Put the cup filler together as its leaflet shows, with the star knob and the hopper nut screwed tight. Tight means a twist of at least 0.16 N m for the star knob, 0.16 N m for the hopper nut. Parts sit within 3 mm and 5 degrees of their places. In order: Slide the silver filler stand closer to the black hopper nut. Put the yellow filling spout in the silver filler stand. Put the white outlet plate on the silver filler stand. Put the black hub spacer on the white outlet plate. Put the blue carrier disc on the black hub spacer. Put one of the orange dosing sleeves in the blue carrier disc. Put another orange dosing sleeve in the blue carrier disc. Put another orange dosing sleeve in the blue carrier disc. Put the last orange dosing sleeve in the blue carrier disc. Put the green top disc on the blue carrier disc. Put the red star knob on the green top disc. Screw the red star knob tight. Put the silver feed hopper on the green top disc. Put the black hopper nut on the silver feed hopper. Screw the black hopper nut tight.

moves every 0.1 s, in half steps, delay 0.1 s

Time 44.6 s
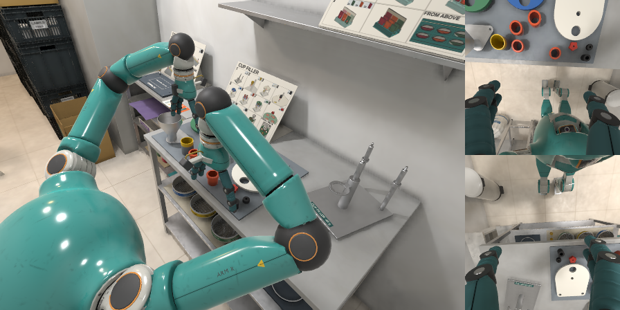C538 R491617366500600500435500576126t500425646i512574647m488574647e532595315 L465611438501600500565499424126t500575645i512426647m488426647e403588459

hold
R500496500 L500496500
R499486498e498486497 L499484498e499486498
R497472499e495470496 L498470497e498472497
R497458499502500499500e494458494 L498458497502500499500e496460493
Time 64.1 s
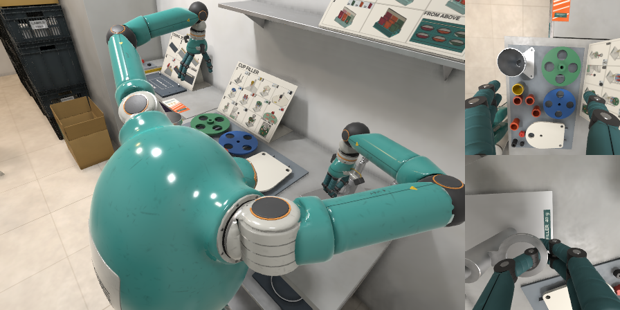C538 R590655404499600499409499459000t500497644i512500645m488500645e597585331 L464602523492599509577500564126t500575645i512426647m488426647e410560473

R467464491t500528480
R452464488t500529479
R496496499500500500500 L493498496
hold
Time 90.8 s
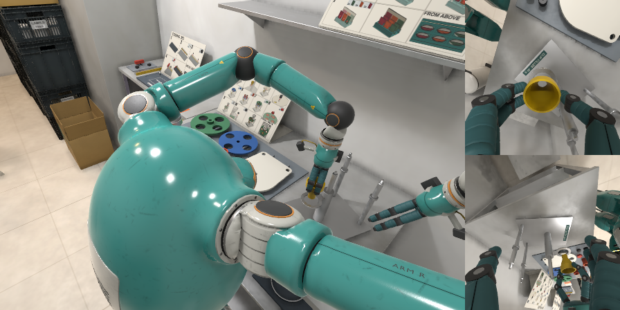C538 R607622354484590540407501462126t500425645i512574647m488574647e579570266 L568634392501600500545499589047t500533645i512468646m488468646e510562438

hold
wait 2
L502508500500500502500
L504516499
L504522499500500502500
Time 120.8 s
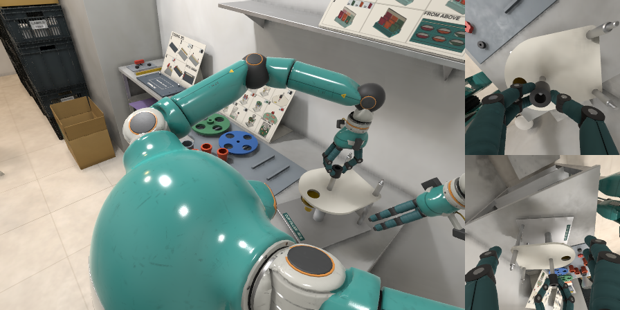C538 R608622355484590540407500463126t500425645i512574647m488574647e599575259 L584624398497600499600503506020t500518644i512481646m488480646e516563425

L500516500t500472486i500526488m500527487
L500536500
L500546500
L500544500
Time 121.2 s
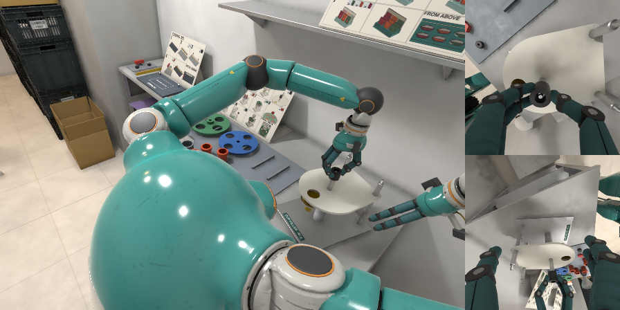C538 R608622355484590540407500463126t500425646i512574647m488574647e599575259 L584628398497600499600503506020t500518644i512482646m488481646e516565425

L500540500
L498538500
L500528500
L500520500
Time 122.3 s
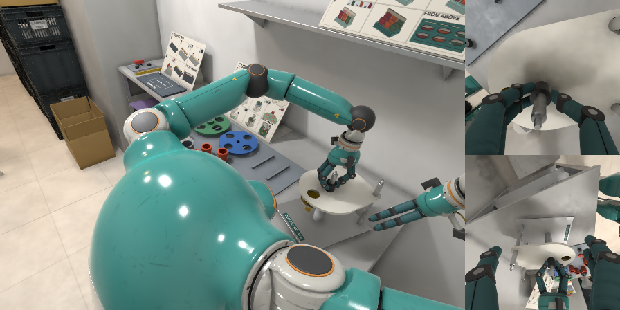C538 R608622355484590540407500463126t500425646i512574647m488574647e599575259 L584639398498600499600503506023t500520645i512480646m488479646e517570427

Lt500502500i500498500m500498500
Lt500503500i500497500m500497500
Lt500504500i500496500m500497500
Lt500508500i500492500m500493500
hold
Lt500505501i500495501m500496501
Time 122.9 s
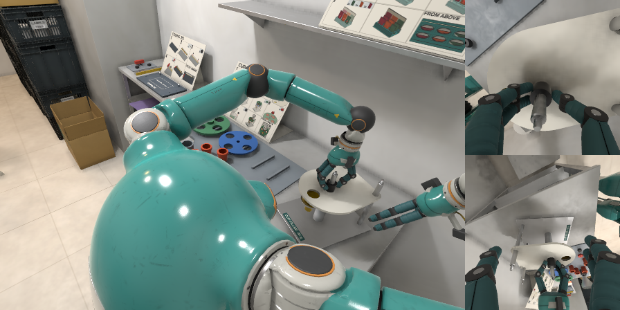C538 R608623355484590540407500463126t500425646i512574647m488574647e599575259 L584640398497600499600503506034t500526645i512475646m488474646e517570427

hold
hold
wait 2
L500476500t500508500i500492500m500492500
L500448502t500517500i500484500m500484500
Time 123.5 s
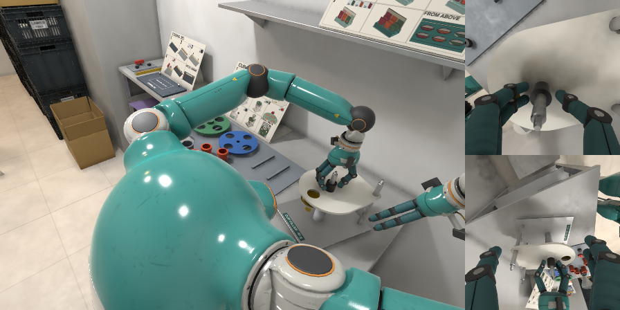C538 R608622355484590540407500463126t500425646i512574647m488574647e599575259 L584640398497600499600503506041t500529646i512471647m488472647e517570427

L494422509500498500500t500524500i500476500m500476500
L485418521500496500500t500524500i500476500m500476500
L467450548500490500500
L449492575500486500500m500491499e445482558
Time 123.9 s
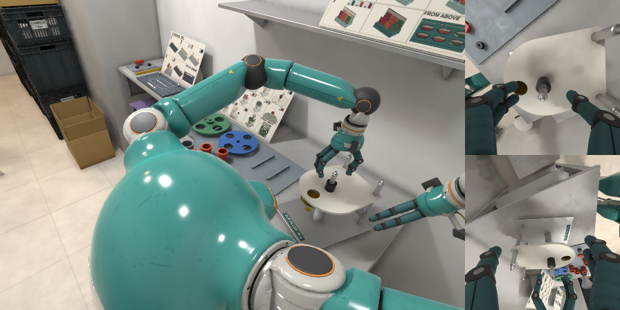C538 R608622355484590540407500463126t500425646i512574647m488574647e599575259 L583625400498600499600502508083t500551646i512450647m488451647e514563427

L441518588500486500500e437492566
L441524586500486500500
L441528586500484500500
L443526588502484500500
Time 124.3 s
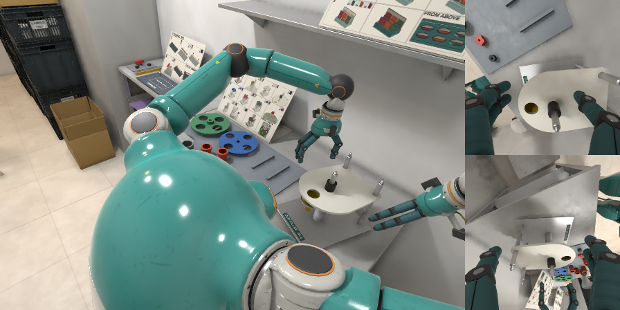C538 R608623355484590540407500463126t500425646i512574647m488574647e600575259 L571626417498600499598502518100t500559646i512442647m488442647e501561441

L441528588502486500500
L441528588500486500500
L441528586500484500500
L443526586500484500500
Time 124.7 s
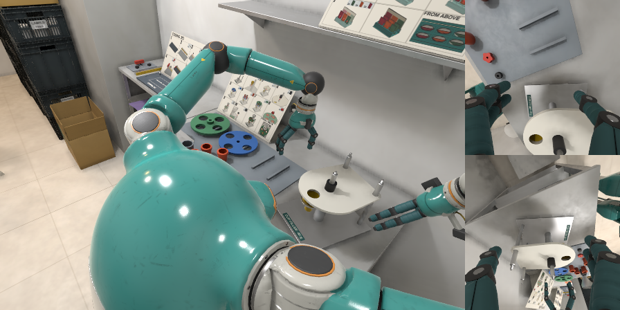C538 R608622355484590540407500463126t500425646i512574647m488574647e599575259 L557633439499600499595501530100t500559646i512442647m488442647e483564454

L441526586500486500500
L441526586502486500500e443508521
L441528586502484500500e445508517
L443528586500484500500e448512516
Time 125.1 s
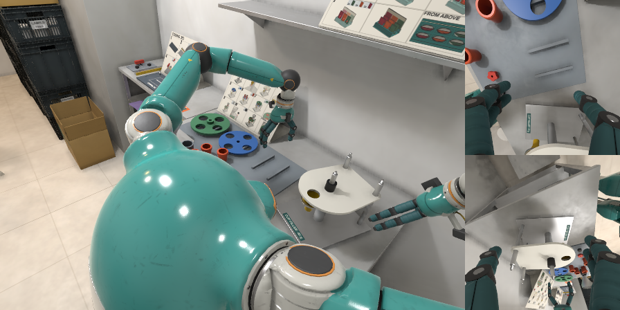C538 R608622355484590540407500463126t500425646i512574647m488574647e599575259 L544639458499600500591501541100t500559646i512442647m488442647e470567459

L441530588500486500500
L441526588502486500500
L441526586502484500500
L441526586500484500500
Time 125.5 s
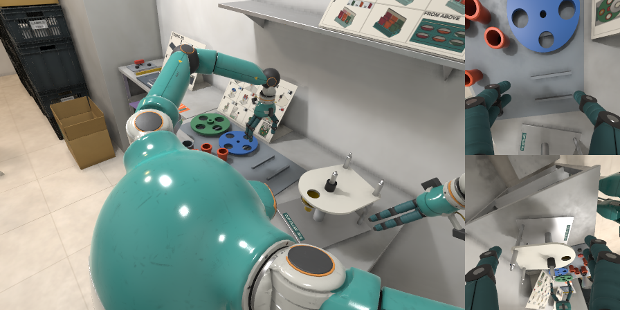C538 R608623355484590540407500463126t500425646i512574647m488574647e599575259 L533644474499600500587501550100t500559646i512442647m488442647e462570461

L441528588500486500500
L443528586502486500500
L443530584502484500500
L447530575500486498500
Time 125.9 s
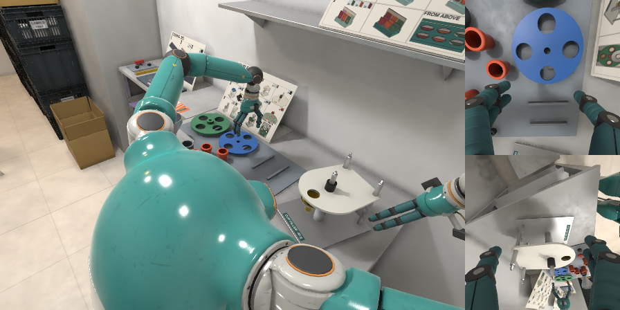C538 R608622355484590540407500463126t500425646i512574647m488574647e599575259 L521650493499600500581501559100t500559646i512442647m488442647e455574463

L465536552500492498500
L482540527502496500500
L494526509
L499508504
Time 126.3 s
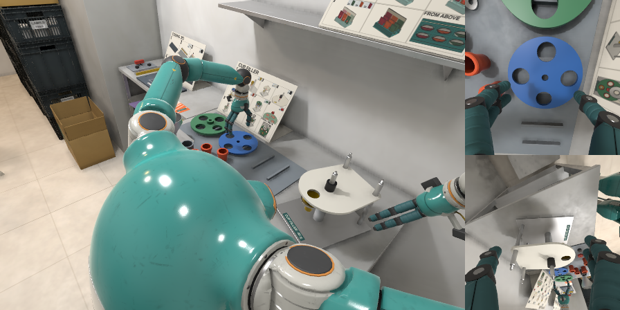C538 R608622355484590540407500463126t500425646i512574647m488574647e599575259 L512659505500600500576501565100t500559646i512442647m488442647e454580464

L500500500
hold
hold
hold
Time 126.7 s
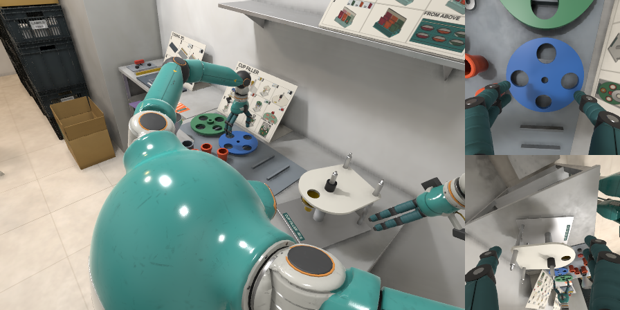C538 R608622355484590540407500463126t500425646i512574647m488574647e599575259 L512659505500600500576500565100t500559646i512442647m488442647e454580464

hold
L500518500e506502499
L500538500
L502552500
L502556500
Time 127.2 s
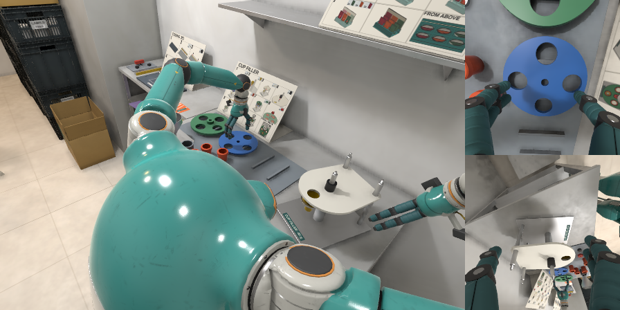C538 R608623355484590540407500463126t500425646i512574647m488574647e599575259 L512666505499600500576500565100t500559646i512442647m488442647e456583464

L502550502
L500544500500500498500
L498536500
L500530500
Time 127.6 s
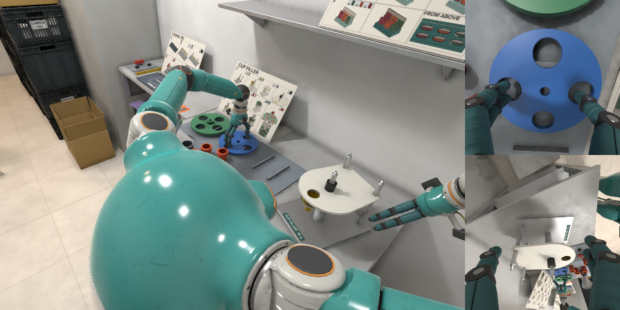C538 R608622355484590540407500463126t500425646i512574647m488574647e599575259 L512676506500600500576500565100t500559646i512442647m488442647e457588464

L500518500
R500500500
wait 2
L500500500
hold
